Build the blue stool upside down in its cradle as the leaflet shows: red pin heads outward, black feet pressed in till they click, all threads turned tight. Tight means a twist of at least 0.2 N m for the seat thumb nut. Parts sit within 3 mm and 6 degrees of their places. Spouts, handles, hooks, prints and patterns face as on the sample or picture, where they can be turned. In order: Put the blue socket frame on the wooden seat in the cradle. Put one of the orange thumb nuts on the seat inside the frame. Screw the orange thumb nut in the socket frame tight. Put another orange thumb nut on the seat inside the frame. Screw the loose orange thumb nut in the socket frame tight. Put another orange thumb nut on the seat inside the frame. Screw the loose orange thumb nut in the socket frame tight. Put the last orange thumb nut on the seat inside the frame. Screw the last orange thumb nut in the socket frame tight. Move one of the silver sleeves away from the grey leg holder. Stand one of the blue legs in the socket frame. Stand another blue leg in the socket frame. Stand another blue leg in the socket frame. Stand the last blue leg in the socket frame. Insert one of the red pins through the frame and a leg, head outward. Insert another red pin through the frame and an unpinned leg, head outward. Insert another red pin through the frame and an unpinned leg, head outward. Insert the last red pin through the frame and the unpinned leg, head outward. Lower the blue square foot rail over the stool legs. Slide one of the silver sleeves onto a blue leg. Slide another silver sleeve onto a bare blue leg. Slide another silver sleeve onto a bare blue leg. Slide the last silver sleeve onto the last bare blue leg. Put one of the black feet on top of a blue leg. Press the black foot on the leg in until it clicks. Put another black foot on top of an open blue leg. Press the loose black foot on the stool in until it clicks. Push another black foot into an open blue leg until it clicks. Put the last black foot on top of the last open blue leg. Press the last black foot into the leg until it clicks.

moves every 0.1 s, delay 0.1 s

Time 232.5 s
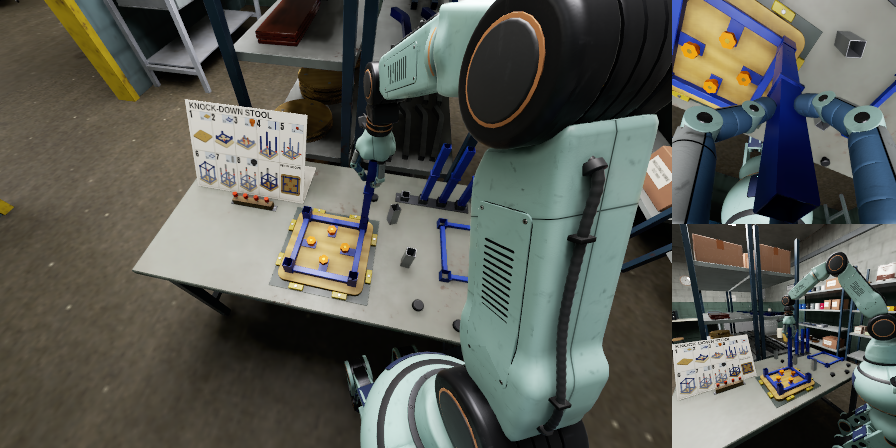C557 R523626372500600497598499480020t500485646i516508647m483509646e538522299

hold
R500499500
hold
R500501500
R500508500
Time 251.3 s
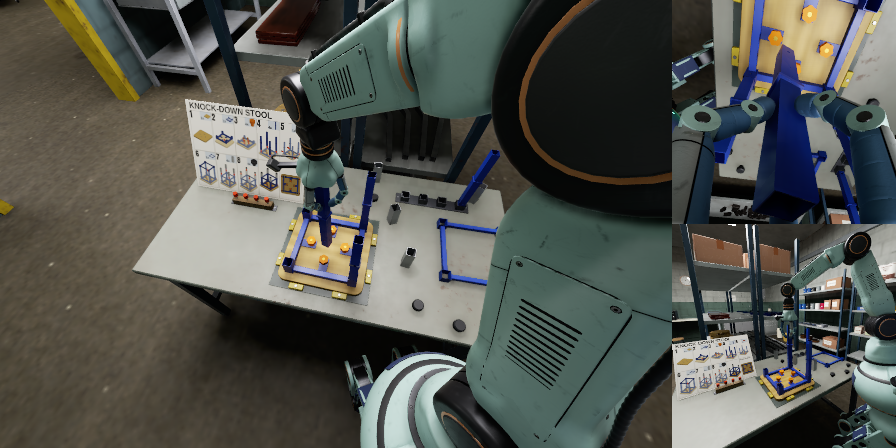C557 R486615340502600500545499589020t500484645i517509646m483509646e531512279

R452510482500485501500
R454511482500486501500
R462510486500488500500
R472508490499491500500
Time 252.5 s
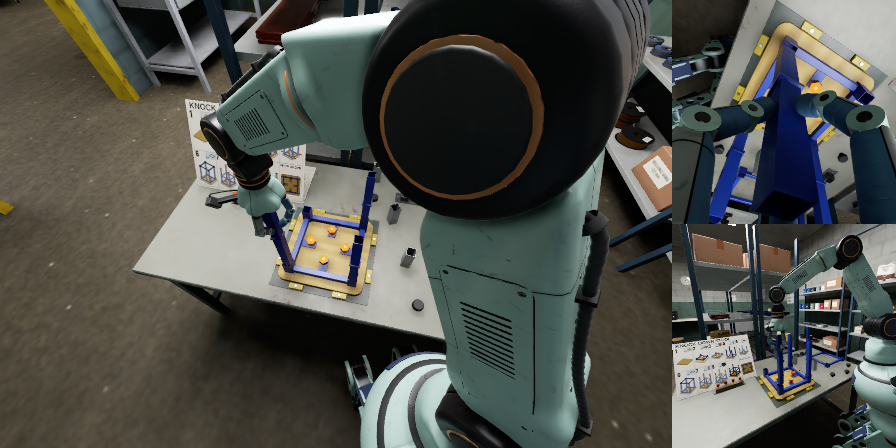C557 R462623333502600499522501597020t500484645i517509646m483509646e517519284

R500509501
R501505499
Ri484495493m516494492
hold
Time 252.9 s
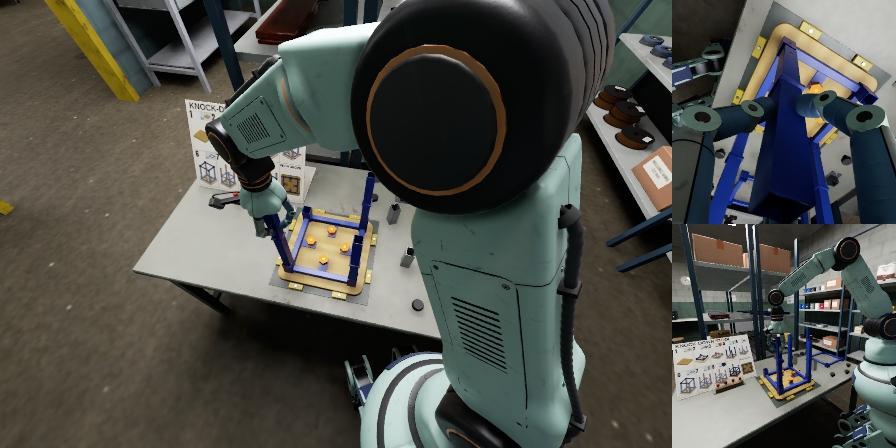C557 R462625333501600499524501597020t500484645i517508645m483509646e517519285

hold
R500496500
R500490500
R500491500
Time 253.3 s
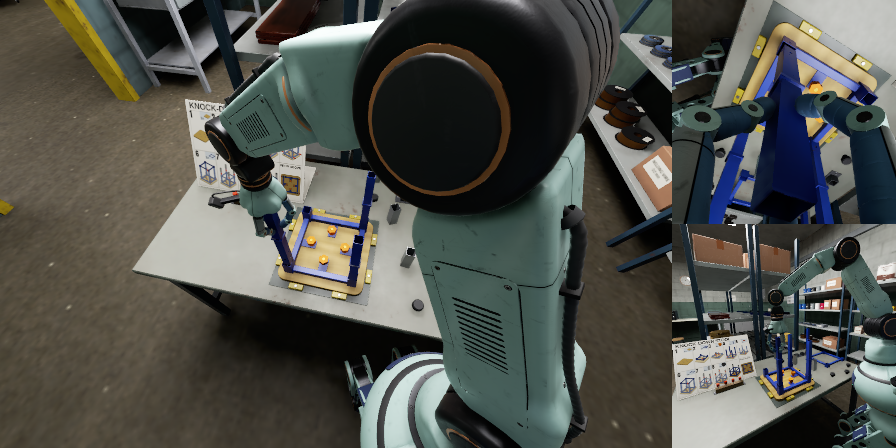C557 R462623333502600498524501597020t500484645i517509646m483509646e518519284

R500495499
hold
hold
R500503500501499501500
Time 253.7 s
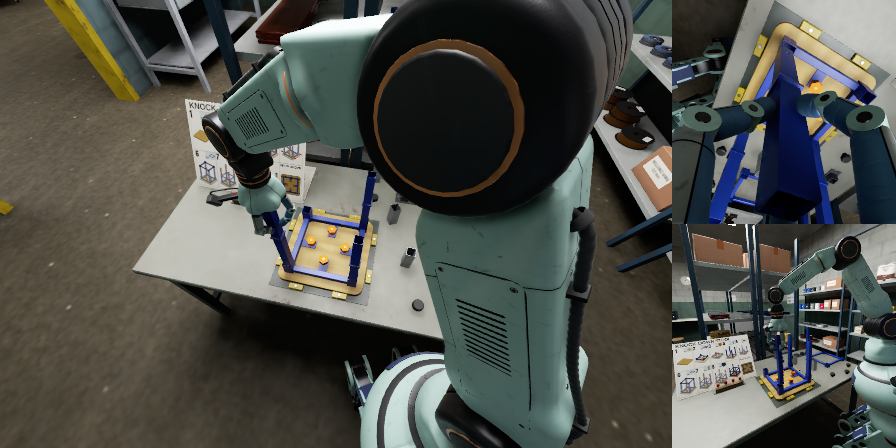C557 R462623333502600498524501597020t500484645i517509646m483509646e518519283

R500506499502498502500
R500508498
R500506499
R500504500
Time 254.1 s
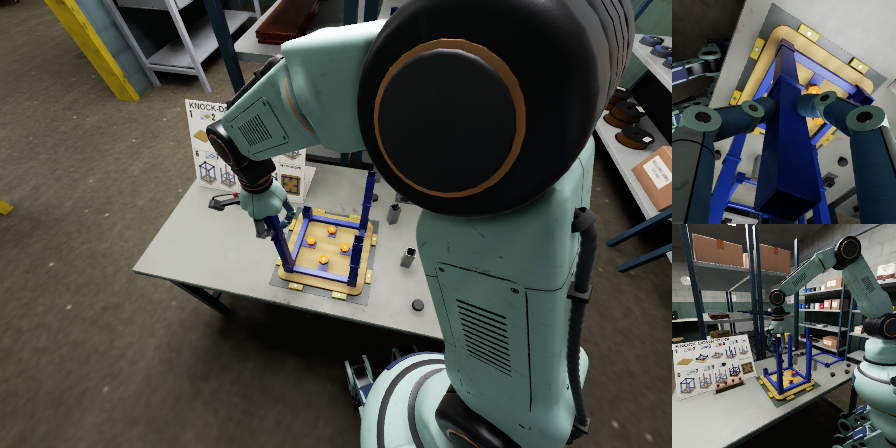C557 R462626333500600500522500598020t500484645i517509646m483509646e518519284

hold
hold
hold
R500508500t500508496i483494492m517495492
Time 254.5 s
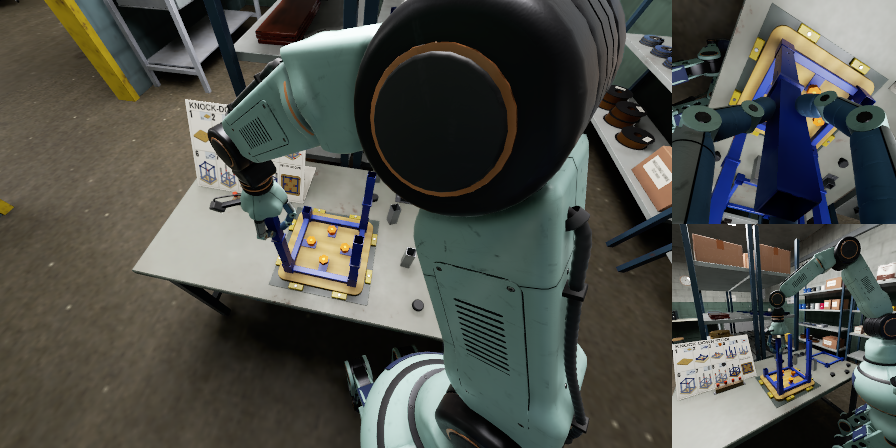C557 R462626333500600500522500598020t500484645i517509646m483509646e517519284

R500517500
R500521500
R500520500
R501516500
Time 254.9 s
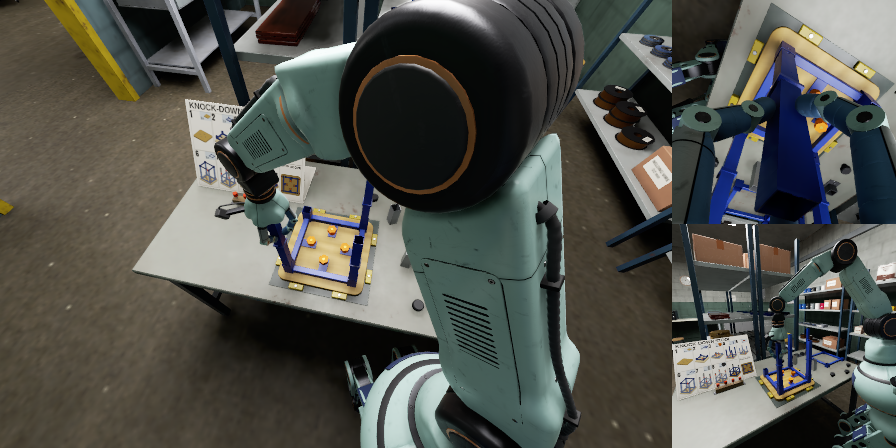C557 R462635333500600500522500598020t500484645i517509646m483510646e515522286

R501511499
hold
R500500500
R500500500
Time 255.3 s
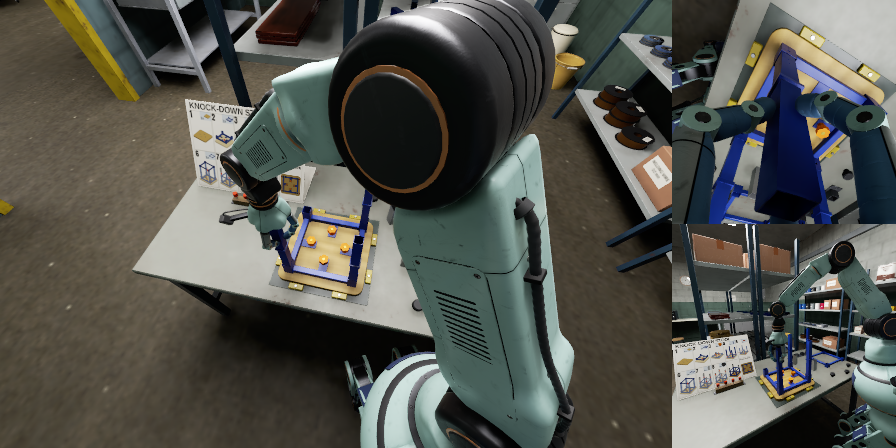C557 R462638333500600500522500598020t500484645i517509646m483510646e514523287

hold
Rt500506497i487496494m513495494
Rt500502499i495498498m504498498
Rt500499500i501500500m499501500
R500499500t500497500i503502500m498502500
R500497501t500495500i504503500m496503500
R500487501t500489501i507505500m493505500
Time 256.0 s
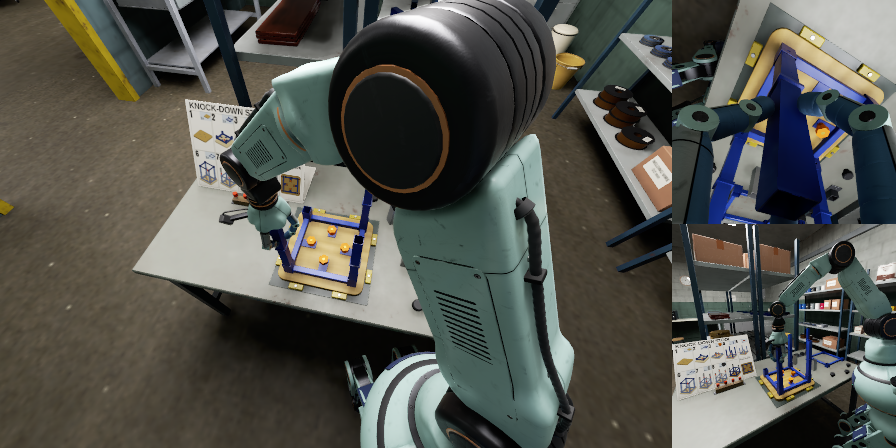C557 R462637333500600500522500598027t500481645i520511646m480511646e514523287

R500474500
R500460500i504502500m496502500
R502452501
R512454505t500499500
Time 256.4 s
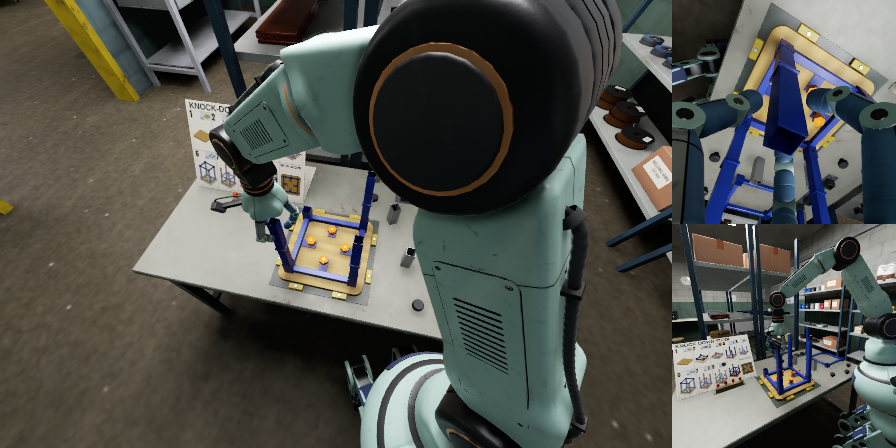C557 R462622333500600500522500598042t500472646i525514646m475515646e519518282

R525462511
R539476517
R548488520500499500500
R551495521
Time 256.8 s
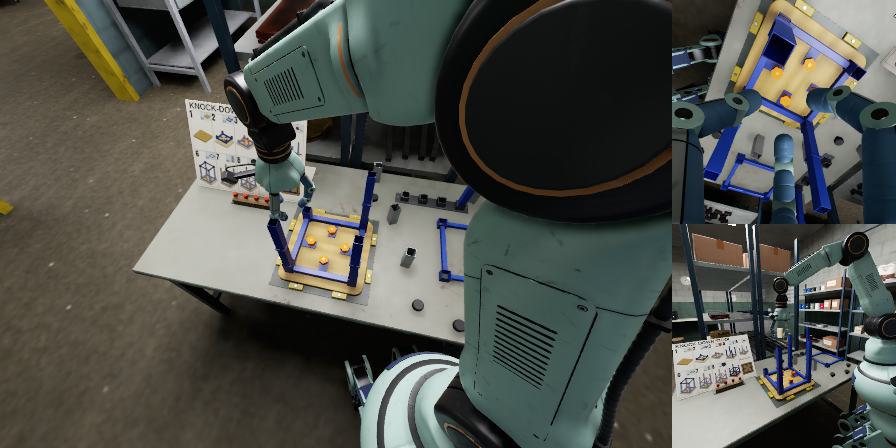C557 R477610339499600500522500598042t500471646i525514646m475515646e529513278

R552497522
R552499523
R551501522
R551502522
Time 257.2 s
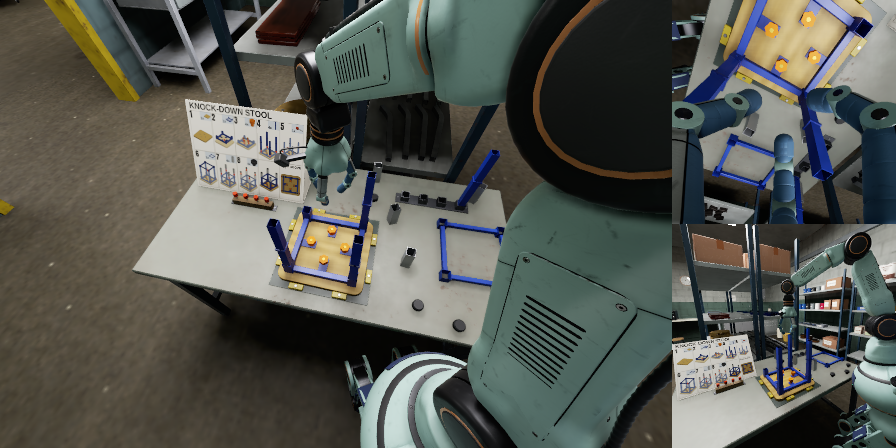C557 R500609349499600500521500598042t500471646i525514646m475515646e536511278

R551502522
R552502522
R551502522
R551503522
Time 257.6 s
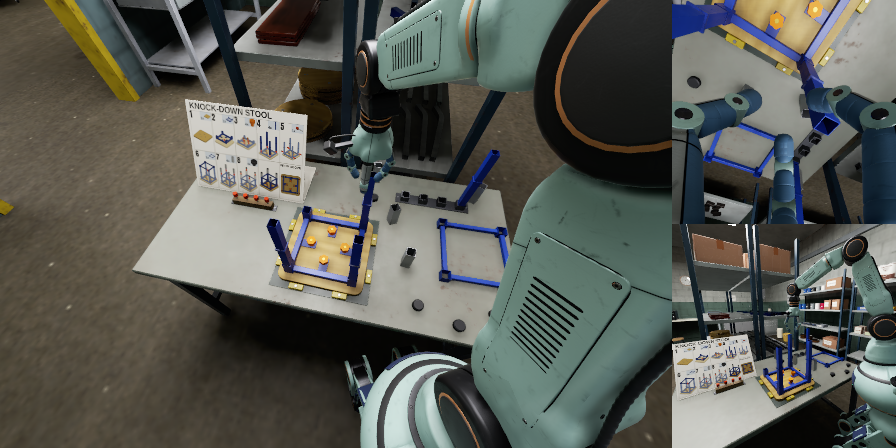C557 R523610358499600500521500598042t500471646i525514646m475515646e541512281

R552503523
R550502523
R551503522
R551503522
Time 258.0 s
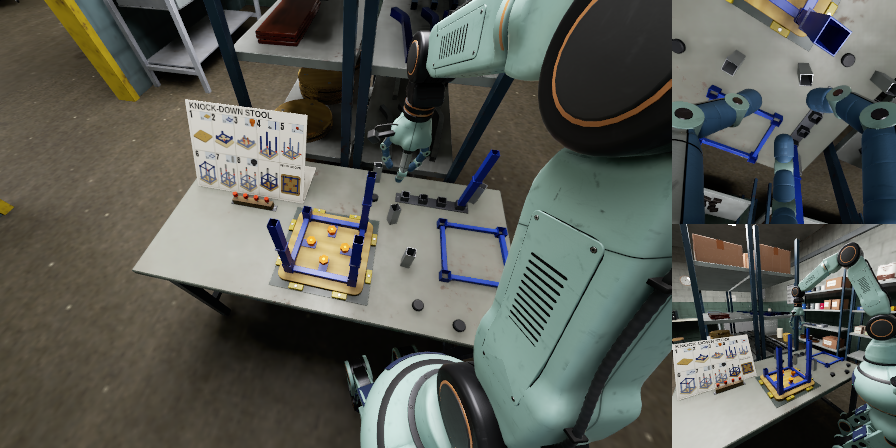C557 R545611368499600500521500598042t500471646i525514646m475515646e546515288

R551503522
R551503523
R550503523
R551503523501500500500
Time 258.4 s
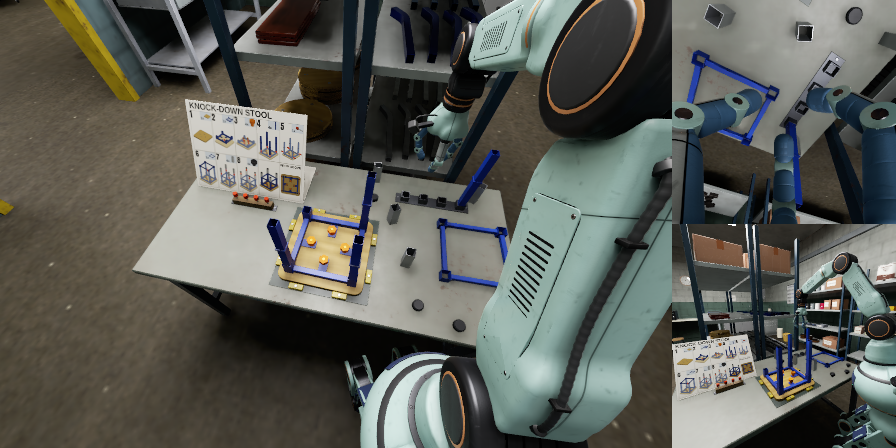C557 R568612377499600499521501598042t500471646i525514646m475515646e554521297

R551503523
R551503523
R550503523
R550504523
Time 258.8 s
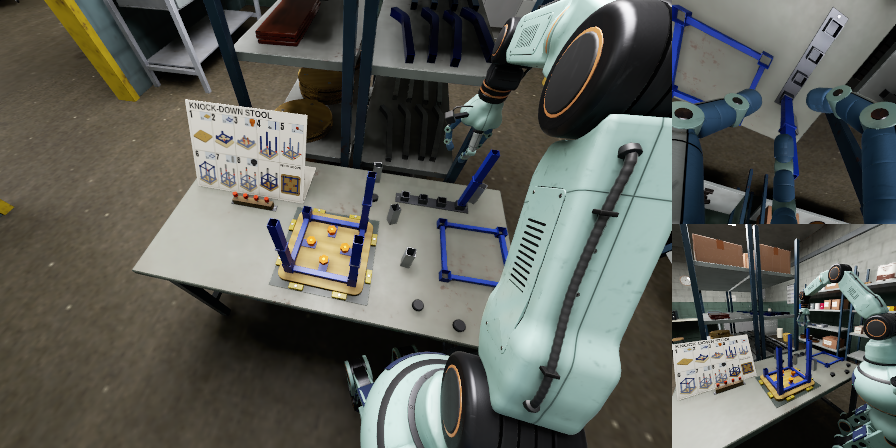C557 R590613387499600500521500598042t500471646i525514646m475515646e564530308

R550506522
R549507521
R546508520501499499500
R536509516
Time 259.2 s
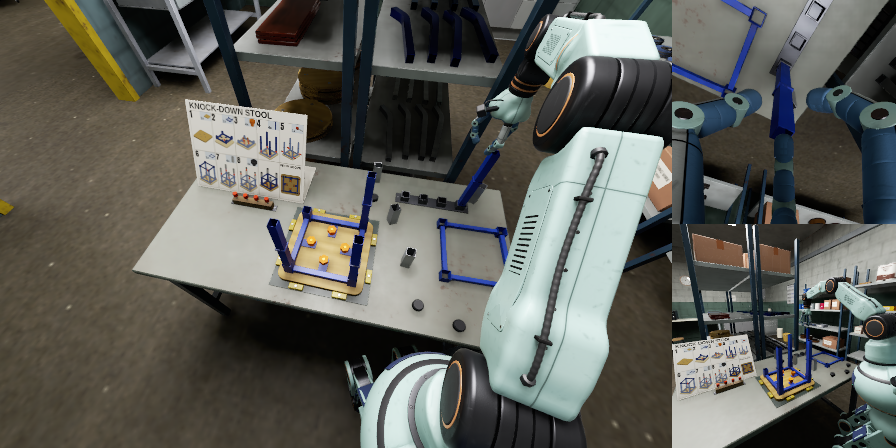C557 R612616396499600500521500598042t500471646i525514646m475515646e577546318

R524508510
R512504505
hold
R500500500
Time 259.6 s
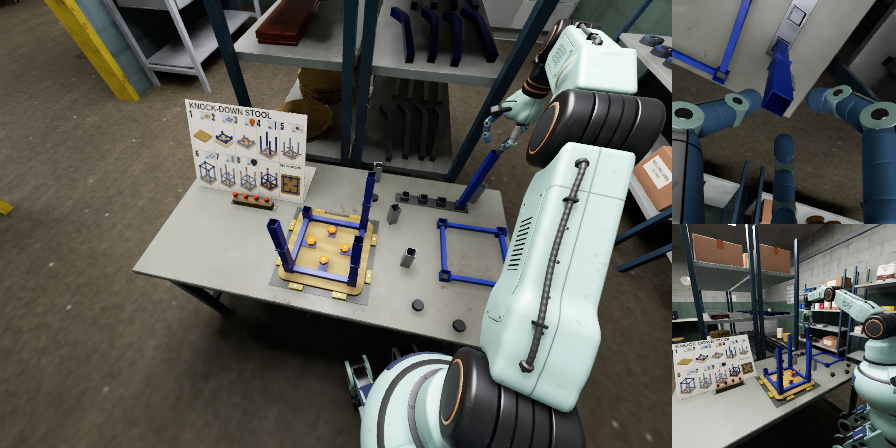C557 R618618399500600500520500598042t500471646i525514646m475515646e581553320

hold
R500501500
R503508497
R505517494499499500500
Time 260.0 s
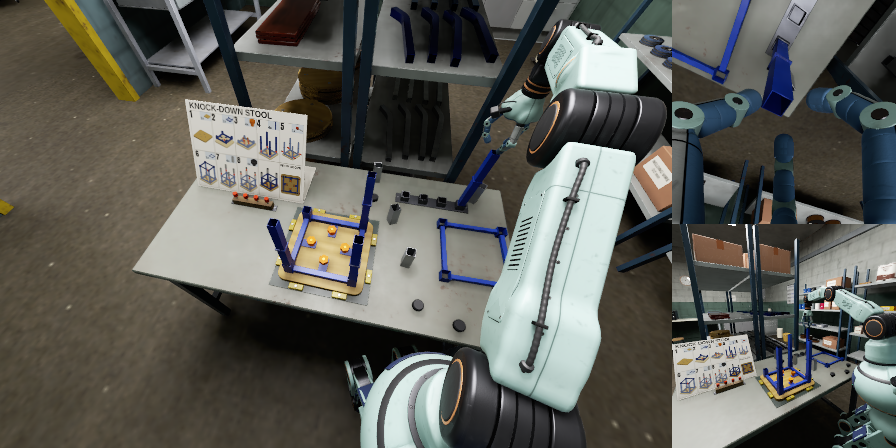C557 R619620398500600500520500598042t500471646i525514646m475515646e581553320

R504527495
R501534498
R499536499
R499535499
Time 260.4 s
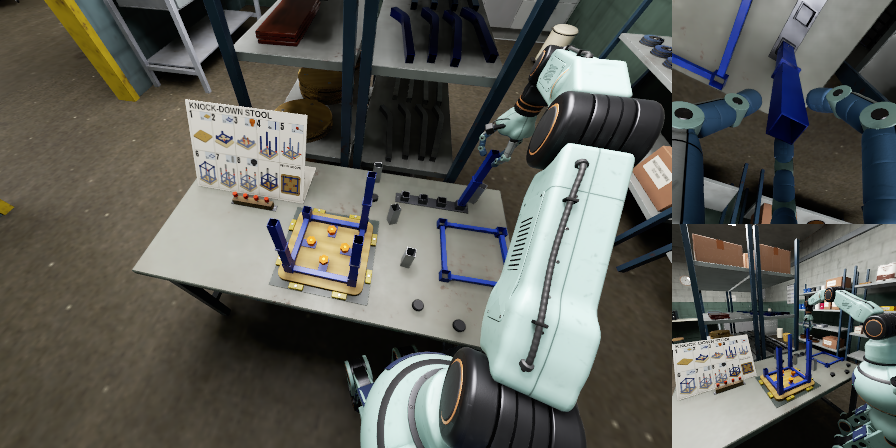C557 R620633397500600499519501598042t500471646i525514646m475515646e582555321

R500528500
R500519500
R500511499
hold
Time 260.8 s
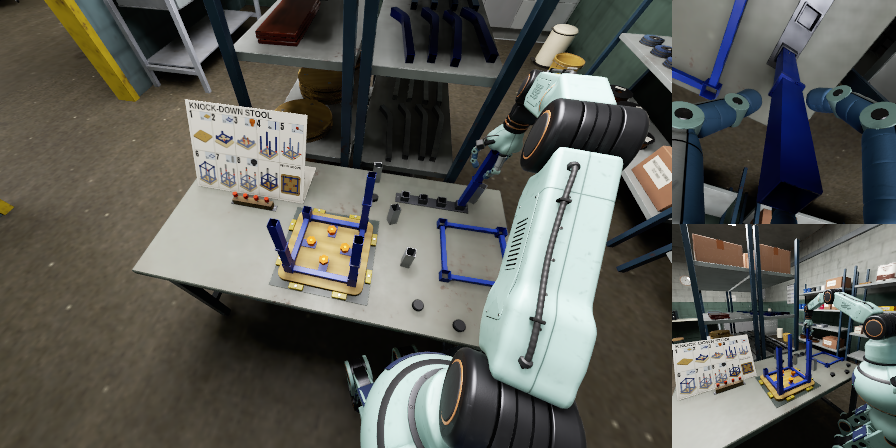C557 R619643397500600499519501598042t500471646i525514646m475515646e582557322

hold
hold
Rt500505500i495498500m505498500
Rt500511500i490495500m510495500
Rt500511500i490494500m510494500
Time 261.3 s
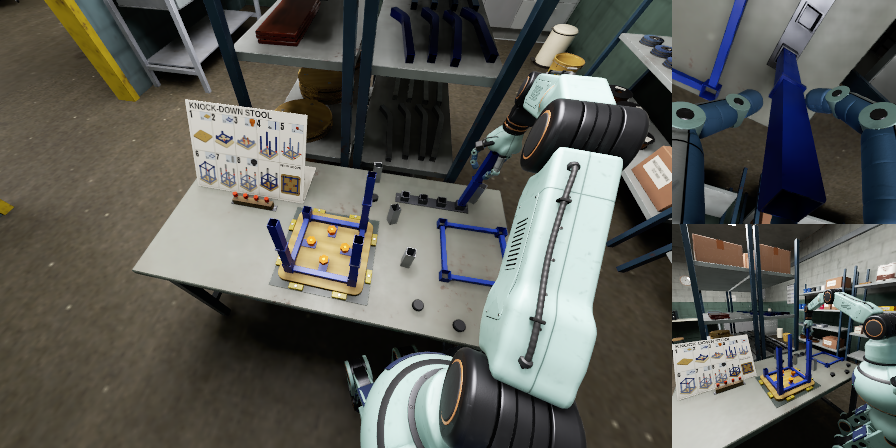C557 R620642397500600500519500598034t500476646i522513647m478513646e582557322

Rt500510500i490494500m510494500
Rt500500499i498499498m502499498
Rt500502497i492497495m507497495
Rt500507495i486493491m513493491
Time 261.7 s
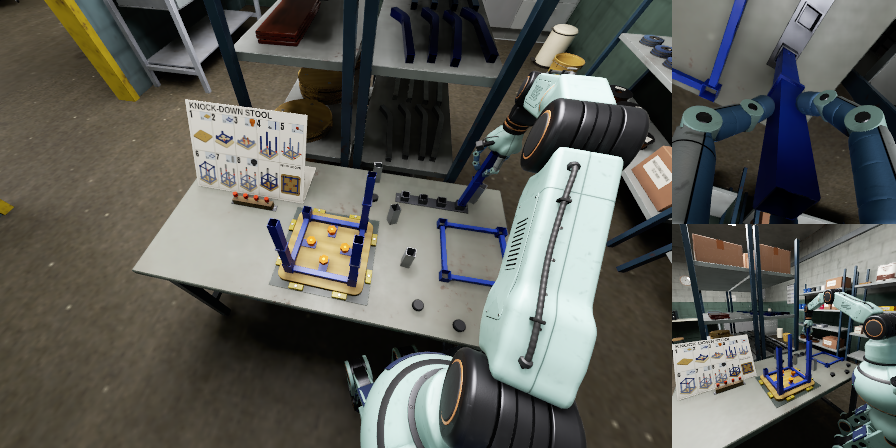C557 R620642397500600500519501598023t500482645i518509646m482509646e582557322

Rt500508496i485493492m514493492
R500497500i486494493
R500488500
R500477501
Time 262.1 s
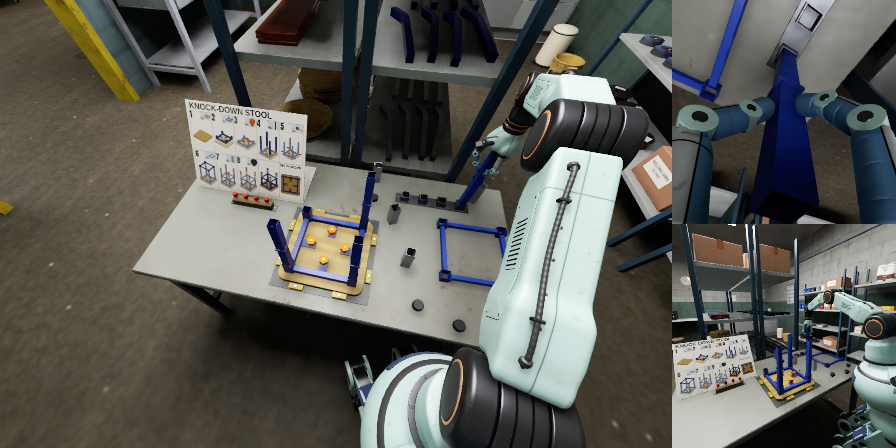C557 R620641397500600499519501598020t500483644i517508645m483508645e582557322

R498464500m513495494
R493457498
R481457495
R467465492
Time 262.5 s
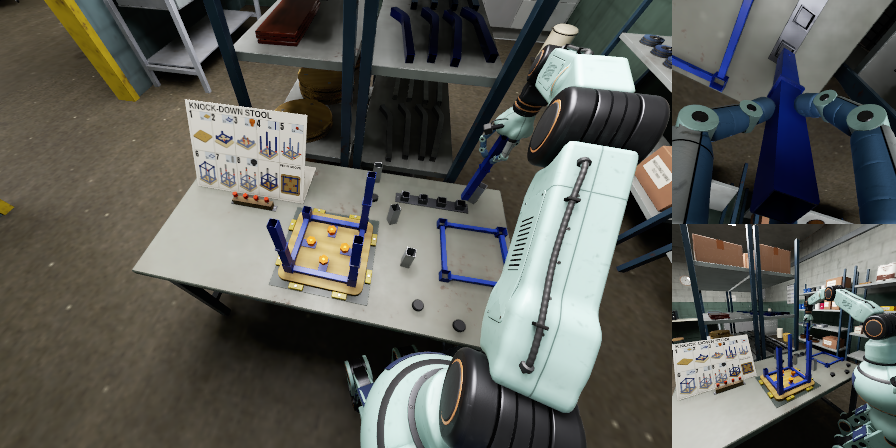C557 R616625396500600500520500598020t500484644i517508645m483508645e579549319

R458474490
R455480488
R457486487500501500500
R459490487
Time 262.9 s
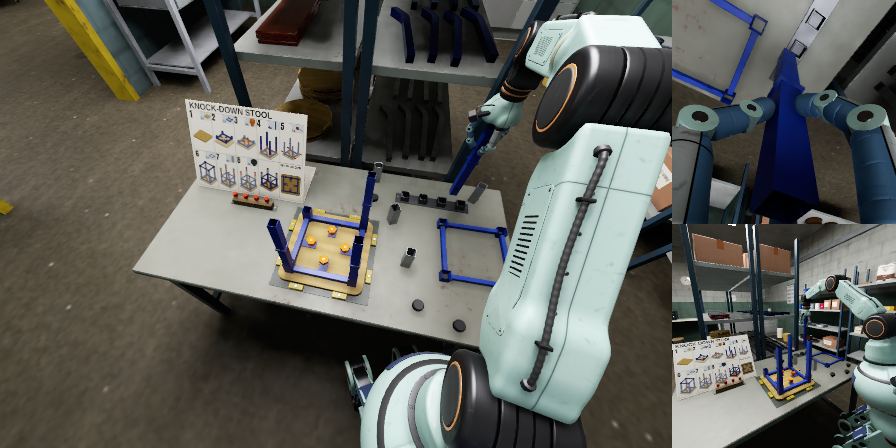C557 R597616391500600500520500598020t500484644i517508645m483508645e568535311

R468495489
R477497491
R488499495m514495494
hold
